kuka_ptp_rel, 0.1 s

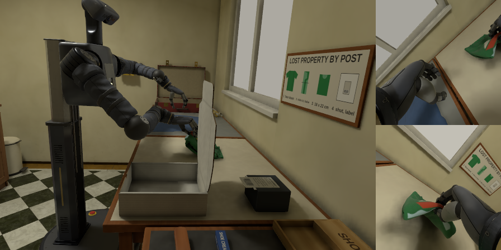R joints 47 16 -86 106 -20 -86 85, 530 34 101, 52 2 -85, 85 4 52, 1, tips 16 43 122, 20 59 125, 3 58 125, -13 53 122, -28 55 109. L joints 65 88 -76 139 43 -56 61, 438 303 203, 14 -1 -99, -99 7 -14, 46, tips 15 -16 124, 21 -78 125, 4 -78 125, -12 -78 122, -28 -80 110. Torso joints 689. Base. Camera 495 -1186 442, 0 97 -23, 100 1 5

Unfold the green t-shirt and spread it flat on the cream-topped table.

R: PTP_REL {A1 0.43, A2 0.08, A3 0.27, A4 1.03, A5 0.54, A6 -0.85, A7 -0.55}
R: GRIP(0.3)
L: PTP_REL {A1 -0.03, A2 0.00, A3 -0.02, A4 0.00, A5 -0.05, A6 0.02, A7 0.02}
L: GRIP(46.1)
